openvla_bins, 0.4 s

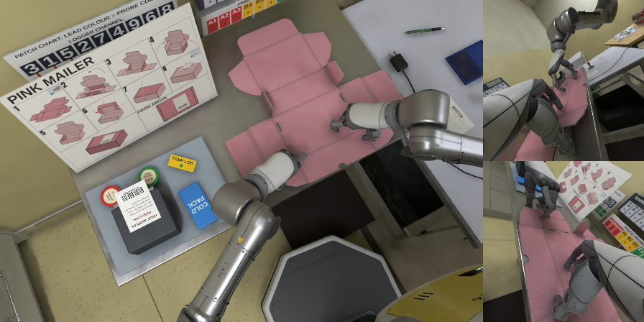R 286 -70 1023, 0 28 96, -94 -32 9, 39, tips 13 13 127, 16 88 129, 7 47 80, -11 44 71. L 123 25 988, 27 0 96, -67 72 19, 24, tips 15 -23 122, 17 -78 124, 7 -47 80, -11 -43 71. Base. Camera 975, 0 -28 -96

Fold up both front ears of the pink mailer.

128 128 128 128 128 128 94 128 128 128 128 128 128 128 128 128 128 128 128 142 117 111 150 150 122 59 128 128 128 128 128 128 128 128 128 128 128 128 128 128 128
